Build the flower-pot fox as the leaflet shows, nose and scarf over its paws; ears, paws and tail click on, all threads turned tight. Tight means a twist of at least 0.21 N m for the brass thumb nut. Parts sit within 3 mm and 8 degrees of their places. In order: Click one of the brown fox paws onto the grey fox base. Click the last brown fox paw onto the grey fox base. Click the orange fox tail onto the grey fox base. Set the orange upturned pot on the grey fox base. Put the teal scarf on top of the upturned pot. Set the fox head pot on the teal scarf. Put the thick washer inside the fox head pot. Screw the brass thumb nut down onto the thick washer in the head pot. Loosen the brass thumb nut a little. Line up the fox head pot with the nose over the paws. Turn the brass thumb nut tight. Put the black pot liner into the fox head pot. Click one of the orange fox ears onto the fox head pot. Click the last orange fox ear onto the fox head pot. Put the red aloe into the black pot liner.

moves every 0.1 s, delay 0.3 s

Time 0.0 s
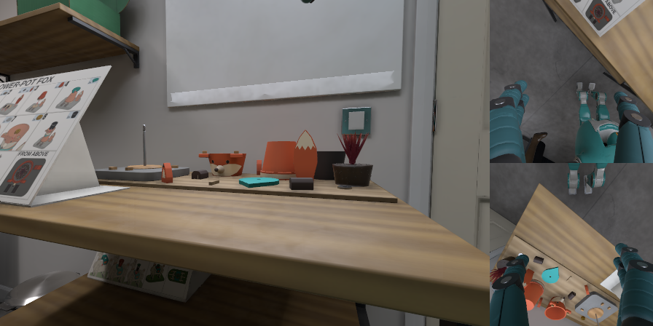C503 R501451316500600500406500465126t500425646i512574647m488574647e571419307 L403455298500600501593500536126t500575645i512426647m488426647e383423232 E478503

hold
R500497500 L500497500
R500491499e499497503 L500491499e496502505
R501483498501500500500e498491504 L501482498501500500500e494500507
R500476499e498485502 L500476499e496493506
R500472498501500500500e497481499 L500472498e500488506
R501472498e499479497 L501472498e502485504
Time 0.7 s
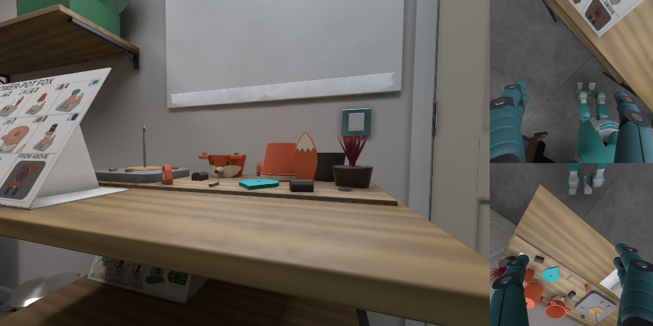C503 R502450315500600501406500465126t500425646i512574647m488574647e570420307 L404453297500600501593499536126t500575645i512426647m488426647e382427233 E478503

R501475499e500479496 L501475499501500501500e503482501
R500477499500500501500e500478495 L501477500e504479498
R500479499e501478494 L501479499e504479497
R500477499501500500500e501477492 L500478499e506477497
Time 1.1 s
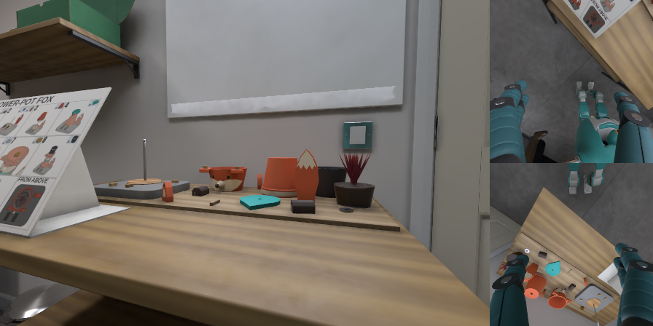C503 R503448313500600502406500465126t500425646i512574647m488574647e570423306 L404452295500600502593499536126t500575645i512426647m488426647e383432233 E478503

R500478499e500476491 L500478499e507477496
R500480500e500477490 L500480500e508479497
R499483502499500500500e499479489 L499483501e510481498
R499489503e498484490 L499491503499500499500e511485498
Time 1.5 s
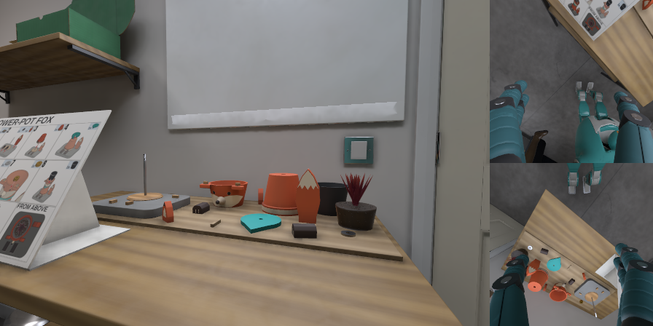C503 R503450311499600502406500465126t500425646i512574647m488574647e570425301 L405454294499600503593500536126t500575645i512426647m488426647e386434231 E478503

R498498505498500499500e497492493 L498501505498500499500e509491500
R498504505e496499499 L498505505
L499507503499500500500
hold
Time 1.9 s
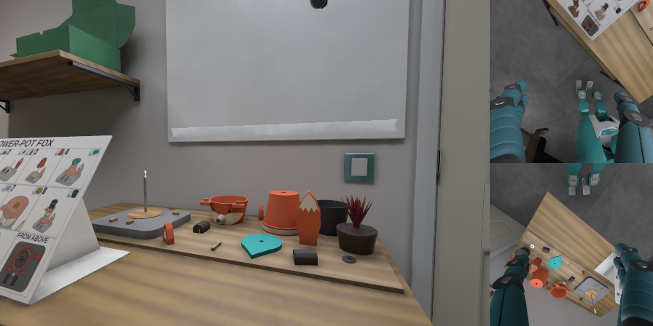C503 R503457311500600501406500465126t500425646i512574647m488574647e570429295 L405461294500600502593499536126t500575645i512426647m488426647e391438229 E478503

hold
hold
R500499499 B500500499
B501502494
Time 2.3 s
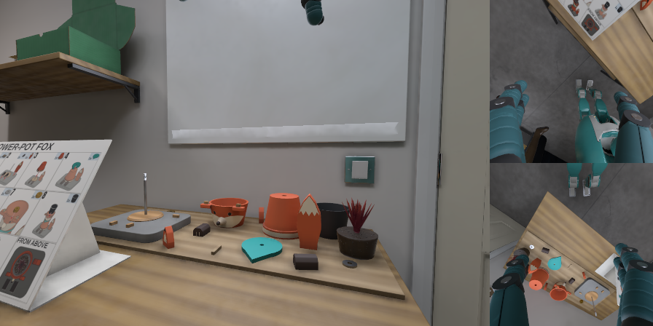C503 R503459312500600500406500465126t500425646i512574647m488574647e569431296 L405463294500600501593500536126t500575645i512426647m488426647e391439229 E478503

B503504486
B505505478
B507507471
B509509464
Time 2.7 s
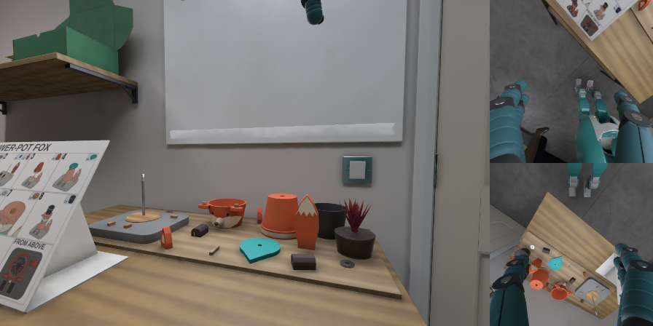C503 R503459312500600500406500465126t500425646i512574647m488574647e569431296 L405463294500600501593500536126t500575645i512426647m488426647e391439229 E478503

B510510457
B511511450
B513513444
L500499500 B514515439
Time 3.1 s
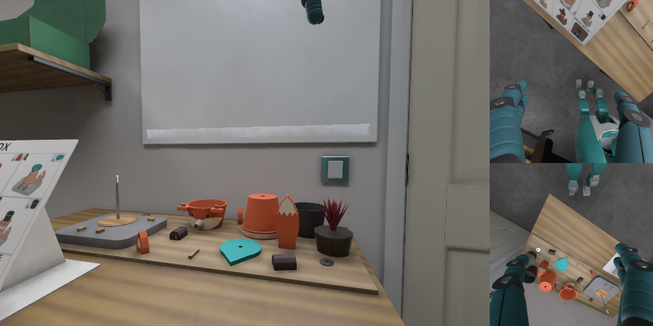C503 R503459312500600500406500465126t500425646i512574647m488574647e569431296 L405463294500600501593500536126t500575645i512426647m488426647e391439229 E478503

B516516434
B517516430
B518517426
B518518423
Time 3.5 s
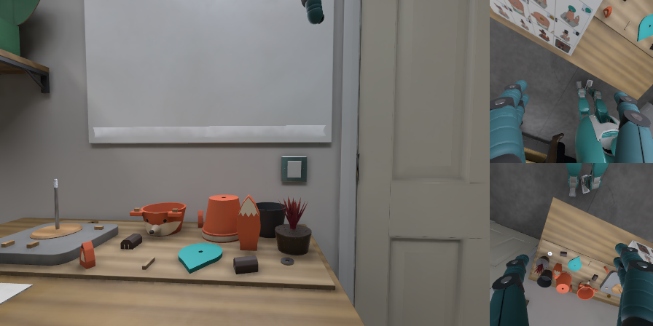C503 R503459312500600500406500465126t500425646i512574647m488574647e568431297 L405463294500600501593500536126t500575645i512426647m488426647e392439226 E478503

B519518420
B519519418
B520519417
B520519417
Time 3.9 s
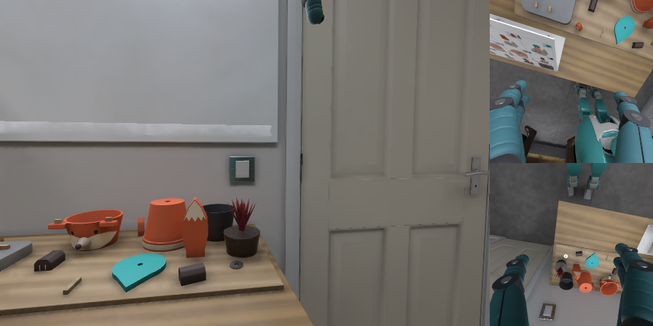C503 R503459312500600500406500465126t500425646i512574647m488574647e568431297 L405463294500600501593500536126t500575645i512426647m488426647e392439225 E478503

B520519418
B519519418
B519518420
B518518423
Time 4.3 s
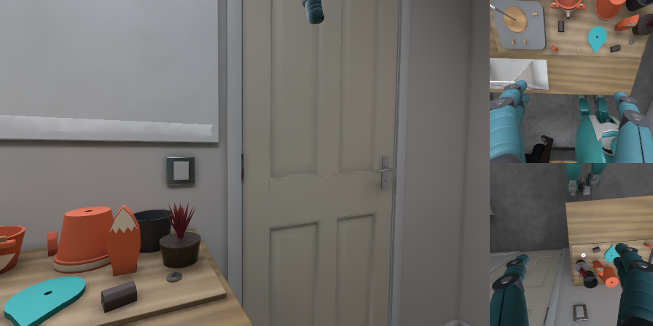C503 R503459312500600500406500465126t500425646i512574647m488574647e568431297 L405463294500600501593500536126t500575645i512426647m488426647e392439225 E478503

B518517426
B517516430
B515515435
B514514439
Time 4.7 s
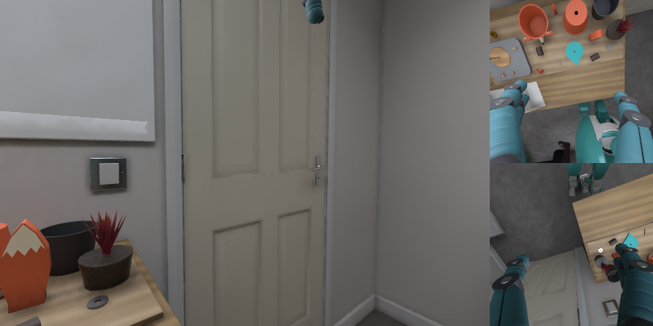C503 R503459312500600500406500465126t500425646i512574647m488574647e569431296 L405463294500600501593500536126t500575645i512426647m488426647e392439229 E478503

B513513445
B511512451
B509510458
B508508465
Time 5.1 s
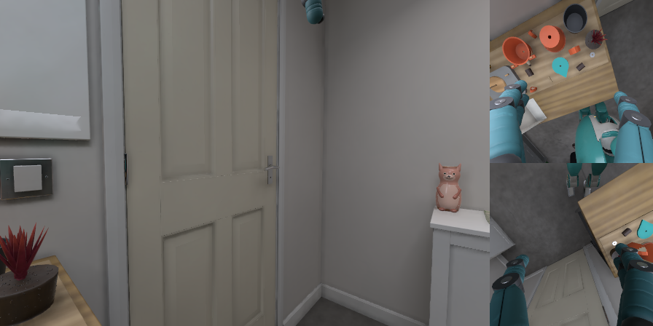C503 R503459312500600500406500465126t500425646i512574647m488574647e568431297 L405463294500600501593500536126t500575645i512426647m488426647e392439226 E478503

B507507472
B505505479
B503503486
hold
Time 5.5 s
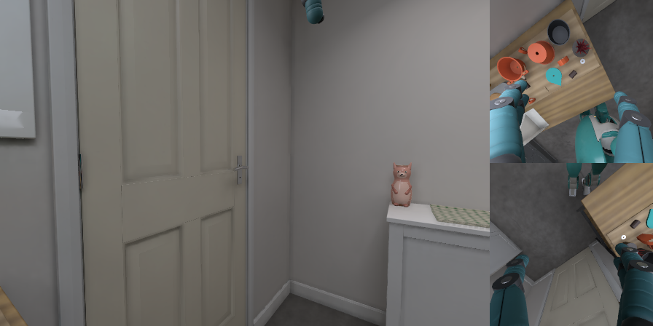C503 R503459312500600500406500465126t500425646i512574647m488574647e569430296 L405463294500600501593500536126t500575645i512426647m488426647e391439229 E478503

hold
hold
hold
hold
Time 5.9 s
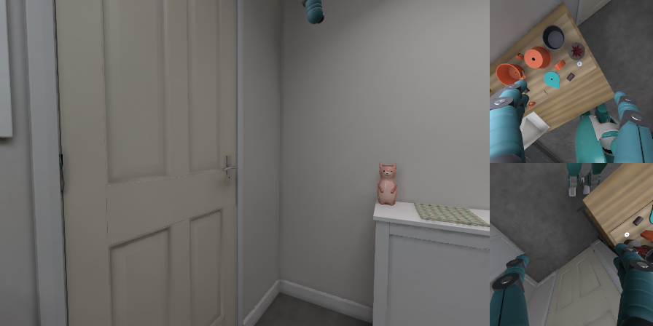C503 R503459312500600500406500465126t500425646i512574647m488574647e569430296 L405463294500600501593500536126t500575645i512426647m488426647e391439229 E478503

E501500
E514502
E539506
E572511
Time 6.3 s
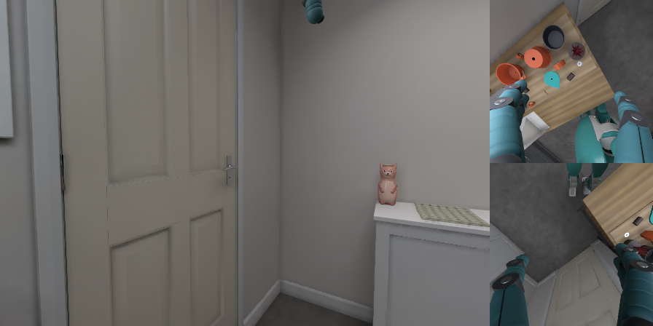C503 R503459312500600500406500465126t500425646i512574647m488574647e569430296 L405463294500600501593500536126t500575645i512426647m488426647e391439229 E478503

E604516
E630519
E644521
E647522
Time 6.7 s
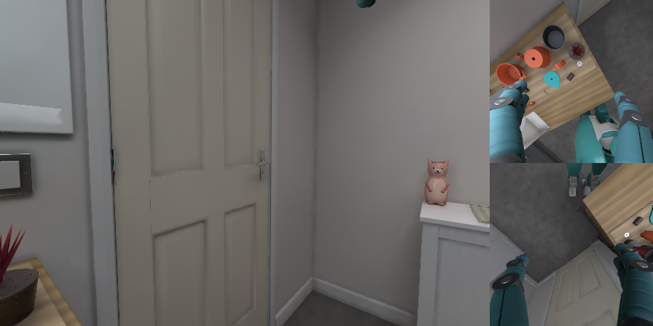C505 R524458308500600500401500490126t500425646i512574647m488574647e584430276 L425462315500600501599500511126t500575645i512426647m488426647e395438256 E493505

E637521
E616518
E585513
E550507
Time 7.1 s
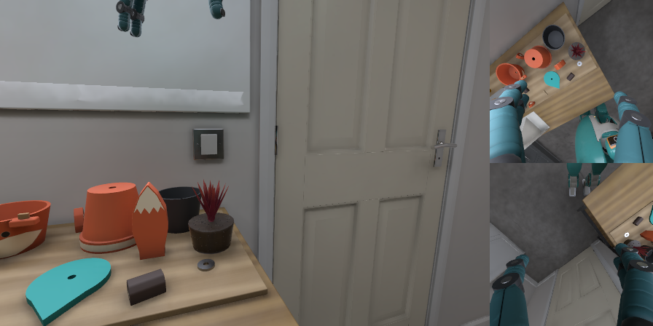C509 R563456282500600500410500543126t500425646i512574647m488574647e597428223 L482460340501600501591500458126t500575645i512426647m488426647e426436305 E524510

hold
hold
hold
hold
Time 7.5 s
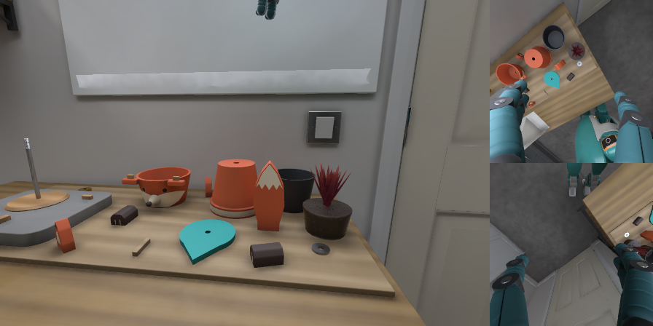C513 R579455255500600500431500573126t500425646i512574647m488574647e590426188 L524459339501600500570500428126t500575645i512426647m488426647e459435325 E545513

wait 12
L499506499500498500500t500495500i500505500m500505500e495499500
L498514497500495500500t500488500i500512500m500512500e489498501
L496523496500492500500t500488500i500512500m500512500e484497501
L494532495500490500500t500490500i500511500m500511500e482502504
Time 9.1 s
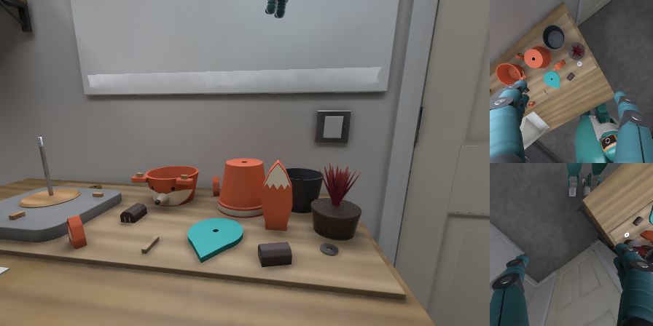C513 R579455255500600500432500573126t500425646i512574647m488574647e589426187 L525459338501600500569500428126t500575645i512426647m488426647e459435326 E546513

L493534493501488500500t500493500i500511500m500511500
L493540493500487501500t500494500i500511500m500511500
L494539494500487500500t500495500i500511500m500511500
L494540493500487500500t500494500i500511500m500511500
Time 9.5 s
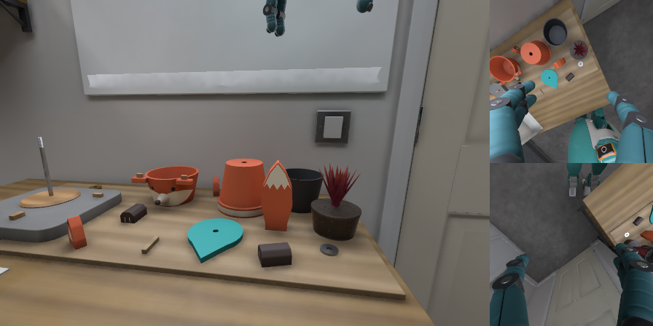C513 R579455255500600500432500573126t500425646i512574647m488574647e589427187 L523470336501600501578500438104t500561646i512440647m488440647e451436327 E546513

L493540493500487500500t500493500i500511500m500511500
L493539493500486500500t500492500i500510500m500510500
L493542493500486501500t500491500i500505500m500505500
L492544493500486501500t500491500i500504500m500504500
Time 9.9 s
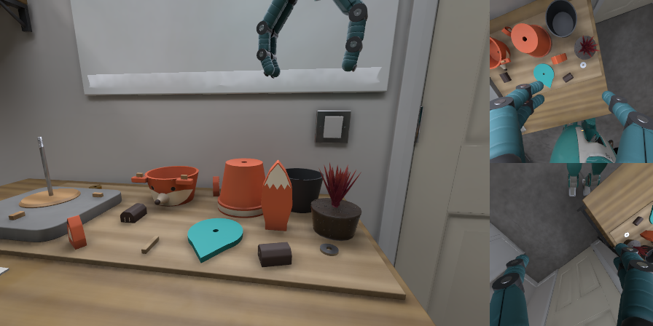C513 R579455255500600500432500573126t500425646i512574647m488574647e589426187 L520486334500600501588501452087t500556646i512452647m488452647e447440330 E546513

L492542492500486500500t500491500
L493540493500486500500t500500499i500504499m500504499
L493540493500487500500t500488498i500512498m500512498
L493539493500487500500t500497500i500502500m500502500
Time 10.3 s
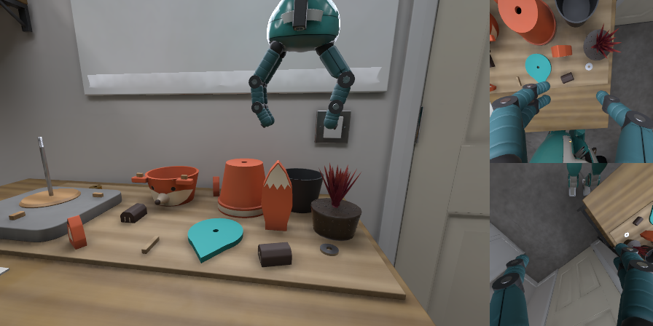C513 R579455255500600500432500573126t500425646i512574647m488574647e589426187 L517506330498600501597502474067t500544646i512461647m488461647e443447333 E546513

L494538493500487500500t500487498i500506499m500506499
L494537494500488500500t500502501i500494501m500494501
L494533494500489500500t500503500e501509502
L495528495500491500500t500506501
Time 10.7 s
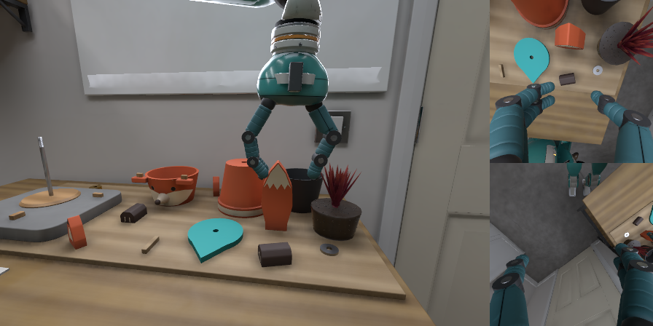C513 R579455255500600500432500573126t500425646i512574647m488574647e589426187 L514521327498600501600502492052t500537645i512468646m488468646e442452334 E546513

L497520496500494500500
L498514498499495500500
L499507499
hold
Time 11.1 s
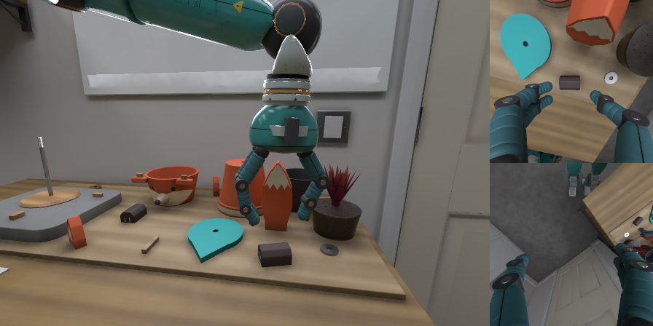C513 R579455255500600500432500573126t500425646i512574647m488574647e589426187 L511536325498600500600502509058t500538645i512463647m488463647e442457335 E546513

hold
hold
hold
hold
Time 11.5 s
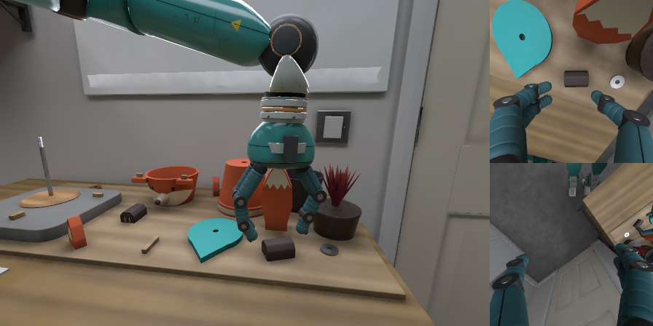C513 R579455255500600500432500573126t500425646i512574647m488574647e589426187 L511540324498600499599502513059t500539646i512463647m488463647e442458335 E546513

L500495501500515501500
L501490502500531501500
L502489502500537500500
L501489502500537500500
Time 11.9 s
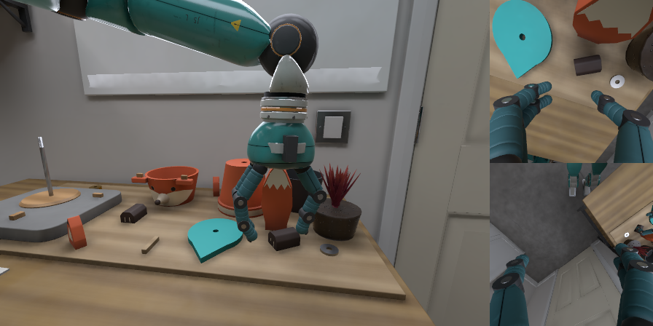C513 R579455255500600500432500573126t500425646i512574647m488574647e589426187 L511540324498600499599502513059t500539646i512463647m488463647e442458335 E546513

L501489502500537500500e499494499
L501489502500537500500e499493499
L501489502499536500500
L501488503499537500500
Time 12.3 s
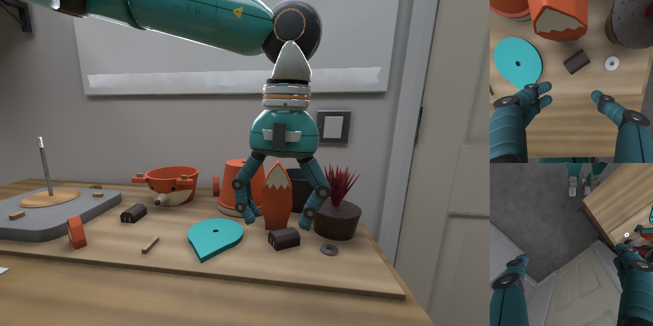C513 R579455255500600500432500573126t500425646i512574647m488574647e589426187 L511536325497600501593503463059t500539646i512463647m488463647e442457335 E546513

L501488503500537500500
L501490502500536500500
L502490502500536500500
L501490503500537501500e499497499
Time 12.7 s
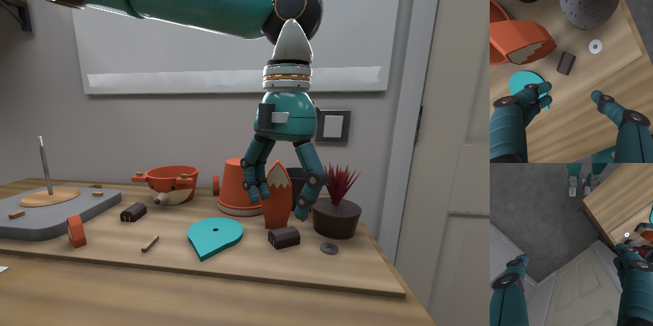C513 R579454255500600500432500573126t500425646i512574647m488574647e590426187 L512529326498600502554503416059t500539646i512463647m488463647e441455335 E546513

L501489503500537501500e499495498
L502489503499537500500e498496499
L502490504499537500500e498497499
L502492505500537500500
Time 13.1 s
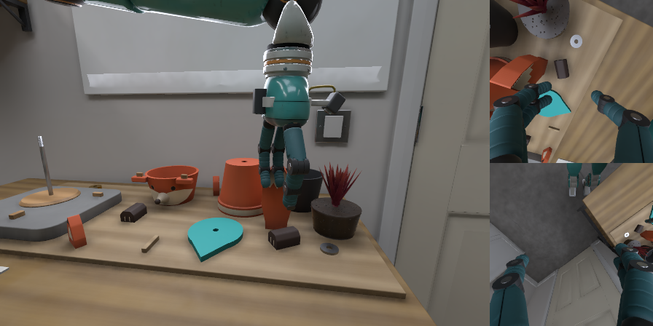C513 R579455255500600500432500573126t500425646i512574647m488574647e589426187 L512525327499600503502503400059t500539646i512463647m488463647e440454334 E546513

L503489505500537500500
L502492505499536501500
L503492507499537500500
L503494508500536500500
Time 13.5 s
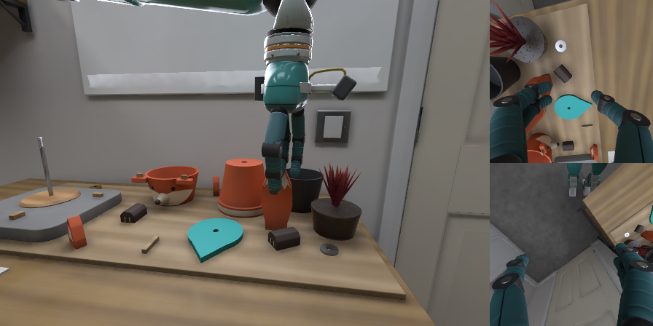C513 R579455255500600500432500573126t500425646i512574647m488574647e589426187 L513521329501600503455503411059t500539646i512463647m488463647e439453334 E546513

L504501509500529500500
L505509510500520500500
L503521507500511500500
L501529503e502508502
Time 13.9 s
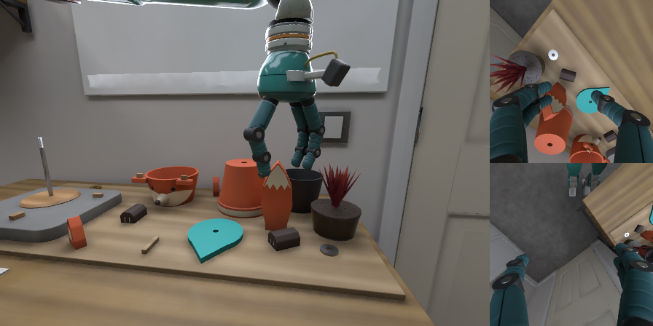C513 R579455255500600500432500573126t500425646i512574647m488574647e589426187 L515518332502600502412502452059t500539646i512463647m488463647e440455334 E546513

L500529501
L500523500
L499513500
hold
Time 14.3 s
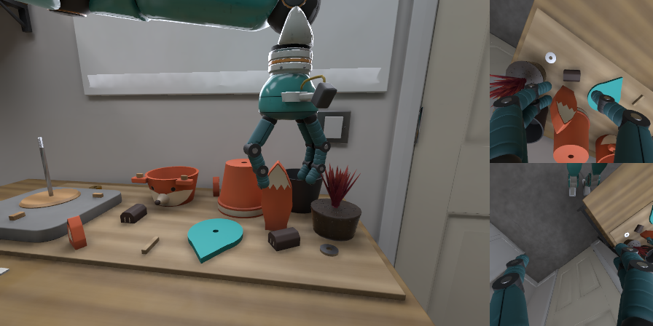C513 R579455255500600500432500573126t500425646i512574647m488574647e589426187 L516528335502600501406502465059t500539646i512463647m488463647e441459335 E546513

L500500500
hold
L500502500
L500508500
